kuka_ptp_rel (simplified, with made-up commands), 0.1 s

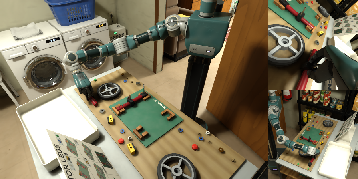R joints 47 58 -20 47 90 -96 -87, 524 -506 50, 0 0 -100, 42 91 0, 18, tips 15 29 124, 24 62 126, 7 62 126, -10 40 66, -21 40 60. Torso joints 685. Base. Camera 1060 118 703, -67 -39 -64, -47 88 -5

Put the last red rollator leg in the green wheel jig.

PTP_REL {A1 0.05, A2 -0.03, A3 -0.03, A4 -0.05, A5 -0.03, A6 -0.01, A7 -0.01}
GRIP(12.8)
SET_thumb({thumb_x 0.0, thumb_y 3.1, thumb_z -0.9})
SET_index({index_x -0.4, index_y -4.0, index_z -0.9})
SET_middle({middle_x 0.0, middle_y -3.6, middle_z -0.8})
